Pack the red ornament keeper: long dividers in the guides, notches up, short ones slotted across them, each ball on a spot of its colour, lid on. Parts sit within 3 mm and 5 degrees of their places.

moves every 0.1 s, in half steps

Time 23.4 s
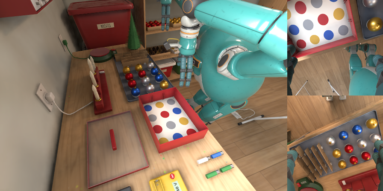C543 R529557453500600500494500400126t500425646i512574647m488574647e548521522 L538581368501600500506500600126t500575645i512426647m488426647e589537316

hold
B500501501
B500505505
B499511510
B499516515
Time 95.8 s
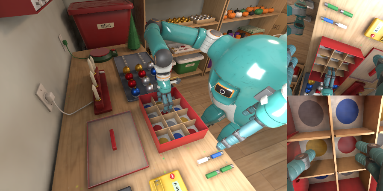C543 R522623364506599489530488405068t500457646i512542647m488543647e513560445 L560581300485597521419500441126t500575645i512426647m488426647e640529265

R499488502
R499474502
R499460502t500499500e507474500
R502450501t500501500
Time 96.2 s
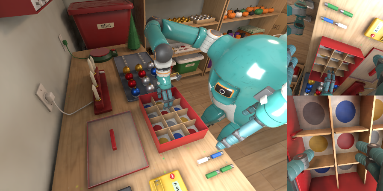C543 R522617364505599489530488405070t500455646i512542647m488543647e514557445 L560581300485597521419500441126t500575645i512426647m488426647e640529265

R506442512500496500500
R508444526498492499500
R511462536497480498500
R515484544498468496500
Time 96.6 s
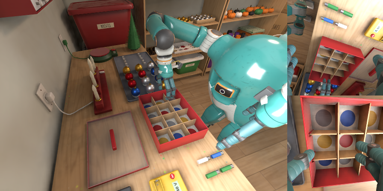C543 R524607370508599488540486409070t500456646i512543647m488543647e516553451 L560581300485597521419500441126t500575645i512426647m488426647e640529265

R517498550498464496500
R516500555498464496500
R518500559496464495500
R518500559496462495500e518506556
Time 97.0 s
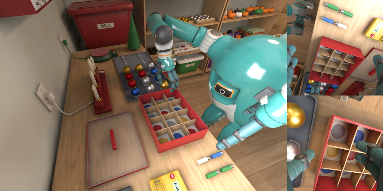C543 R528607382514598488562482424070t500456646i512543647m488543647e518556462 L560581300485597521419500441126t500575645i512426647m488426647e640529265

R518502559498462496500e519506554
R518500559498464496500e522504551
R518500556498464496500
R518502553496464495500
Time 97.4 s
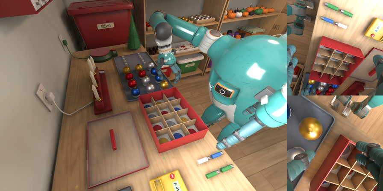C543 R532607394520598491580479444070t500456646i512543647m488543647e522557473 L560581300485597521419500441126t500575645i512426647m488426647e640530265

R514510545498470496500
R511518536500478497500
R506526522500486497500
R503526510
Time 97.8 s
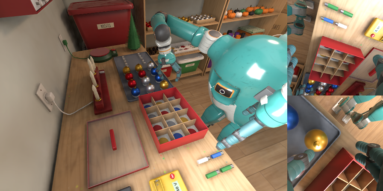C543 R534611401523597492587476457070t500456646i512543647m488543647e526559480 L560581300485597521419500441126t500575645i512426647m488426647e640530265

R502516504
R502506501
hold
hold
Rt500491500i500492500m500510500
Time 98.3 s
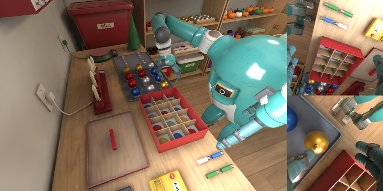C543 R534613401523597492587476456070t500455646i512542647m488543647e526560480 L560581300485597521419500441126t500575645i512426647m488426647e640529265

Ri500495501m500507500
Rt500491499i500490499m500510499
Rt500493500i500490499m500510499
Ri500490499m500510499
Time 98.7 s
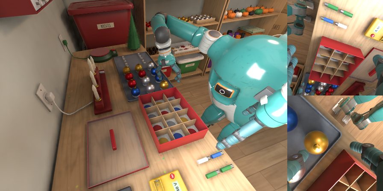C543 R534613401523597492587476456082t500444645i512531646m488555646e526560480 L560581300485597521419500441126t500575645i512426647m488426647e640529265

Rt500496500i500491498m500510498
Rt500496500i500491498m500510498
Rt500496500i500492498m500510497
Ri500493499m500510497
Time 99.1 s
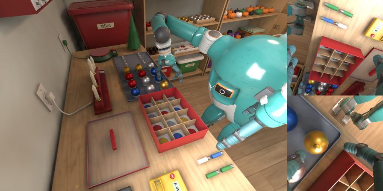C543 R534613401523597492587476456087t500439646i512521644m488567644e526560480 L560581300485597521419500441126t500575645i512426647m488426647e640529265

Rt500497500i500494499m500510497
Rt500497500i500494500m500510497
Rt500497500i500494499m500508497
Rt500497500i500494499m500507498
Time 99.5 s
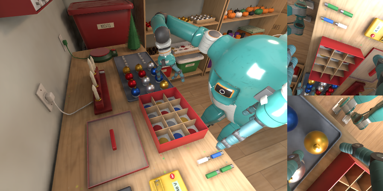C543 R534613401523597492587476456093t500436646i512514643m488578640e526560480 L560581300485597521419500441126t500575645i512426647m488426647e640529265

Rt500497500i500493499m500505498
Rt500497500i500494499m500504499
Ri500494499m500504499
Ri500493498
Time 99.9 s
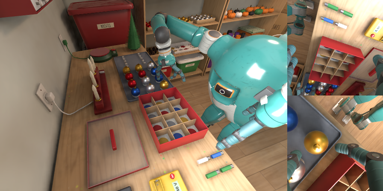C543 R534613401523597492587476456096t500432645i512507642m488584639e526560480 L560581300485597521419500441126t500575645i512426647m488426647e640529265

Rt500501500i500493498m500504499
Ri500493498m500504499
Ri500494498m500504498
Rm500504498
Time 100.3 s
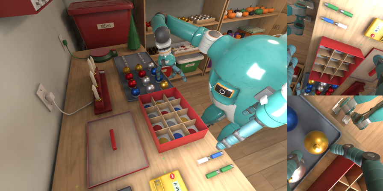C543 R534613401523597492587476456093t500434646i512499640m488589637e526560480 L560581300485597521419500441126t500575645i512426647m488426647e640529265

Rm500504498
Rt500499500m500502499
R499514502m500502499
R498530503m500502499
R498534503
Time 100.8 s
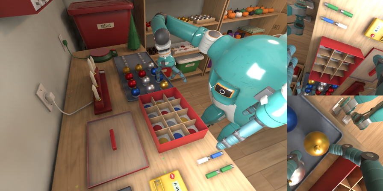C543 R534616401523597492587476456095t500433646i512498639m488592636e526561481 L560581300485597521419500441126t500575645i512426647m488426647e640529265

R499532502m500502499
R501524498m500502499
R504518498m500502499
R503510500502500501500m500502499
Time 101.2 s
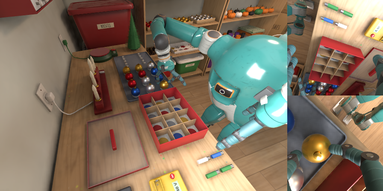C543 R534621401523597492587476456096t500433646i512498639m488595634e525563481 L560581300485597521419500441126t500575645i512426647m488426647e640529265

Rm500502499
Rm500502499
Rm500502499
Rt500504500i500497497m500502498
Ri500496497m500503498
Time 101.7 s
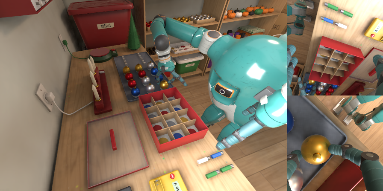C543 R534622401523597493587476456097t500434646i512497639m488598632e525564480 L560581300485597521419500441126t500575645i512426647m488426647e640529265

Rt500504500i500496497
Rt500505500i500497497
Rt500505500i500496497m500502498
Rt500506500i500495496m500503498
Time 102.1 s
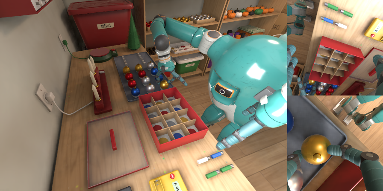C543 R534622401523597493587476456094t500437645i512495637m488601630e525564480 L560581300485597521419500441126t500575645i512426647m488426647e640529265

Rt500508500m500502498
Rt500509501m500501499
Rt500509502
Rt500506502m500501499
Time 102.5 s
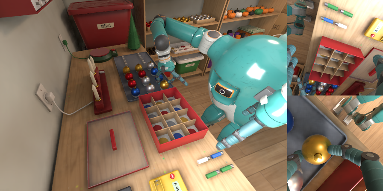C543 R534622401523597493587476456094t500439645i512497637m488603628e525564480 L560581300485597521419500441126t500575645i512426647m488426647e640529265

hold
hold
R500490500
R500480500
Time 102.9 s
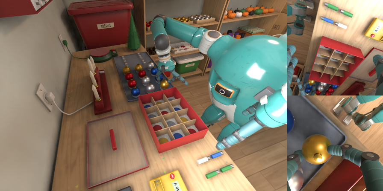C543 R534620401523597493587476456094t500438646i512496637m488603628e525563480 L560581300485597521419500441126t500575645i512426647m488426647e640529265

R500466500e506478502
R498454499
R500434493
R498424486
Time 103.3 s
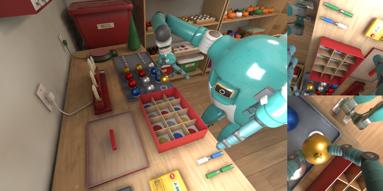C543 R534609401523597493587477456094t500438646i512496637m488603628e526559480 L560581300485597521419500441126t500575645i512426647m488426647e640530265

R496438475500492500500
R496464465499482502500
R495484456499474502500
R494492448499468502500
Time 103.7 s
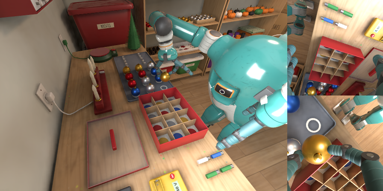C543 R533601393523597496592477469094t500438646i512496637m488603628e522556471 L560581300485597521419500441126t500575645i512426647m488426647e640530265

R493498440499464504500
R490500433498464506500e473498420
R491500431498464503500e479494422
R491500431498464503500e482500424
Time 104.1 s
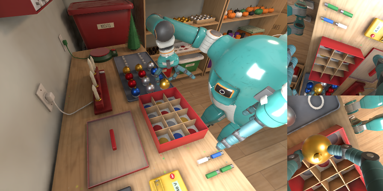C543 R531601380521598500598479492094t500438646i512496637m488603628e516556455 L560581300485597521419500441126t500575645i512426647m488426647e640530265

R491500431499464504500
R490500433499464504500
R491500431496464505500
R491500431496464505500
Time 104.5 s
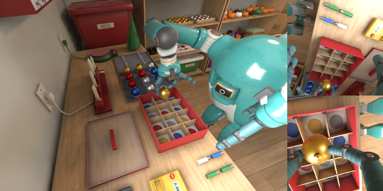C543 R529601364517598504596482523094t500438646i512496637m488603628e513557437 L560581300485597521419500441126t500575645i512426647m488426647e640529265

R491500431498464503500
R491500431499464504500e507498423
R490500433498464506500e514494428
R490500433498464506500e515496429
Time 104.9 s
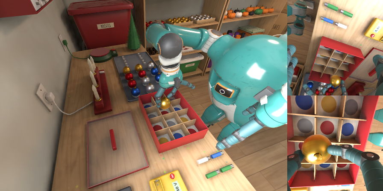C543 R527601349513599508586485548094t500438646i512496637m488603628e515557420 L560581300485597521419500441126t500575645i512426647m488426647e640529265

R491502431496464505500e519500427
R491500431496464505500e523498430
R493500432498464503500e532484434
R492498434499464504500e537476433
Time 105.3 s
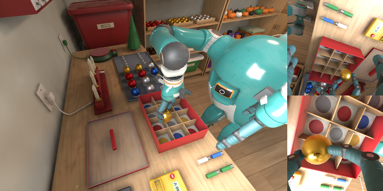C543 R526601336509599509573487567094t500438646i512496637m488603628e520556405 L560581300485597521419500441126t500575645i512426647m488426647e640530265

R493500442498466506500
R495502456496472505500
R496514472498484503500
R498520483499494502500
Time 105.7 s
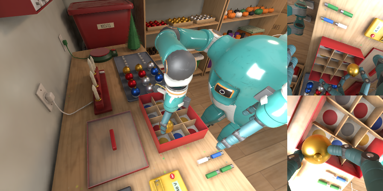C543 R524603326504599509558490581094t500438646i512496637m488603628e526555395 L560581300485597521419500441126t500575645i512426647m488426647e640530265

R499516492
hold
hold
hold
hold
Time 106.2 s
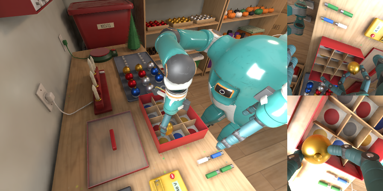C543 R524604325504600509558490581094t500438646i512496637m488603628e526557394 L560581300485597521419500441126t500575645i512426647m488426647e640530265

R498516499500502500500
R500532497500504503500
R501546496500504503500
R502550497
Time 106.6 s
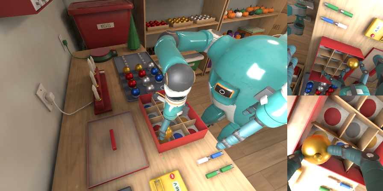C543 R524612325503600509560491580094t500438646i512496637m488603628e525560394 L560581300485597521419500441126t500575645i512426647m488426647e640530265

R501550498500502500500
R500544500e494520501
R500534500e497510500
R500524500
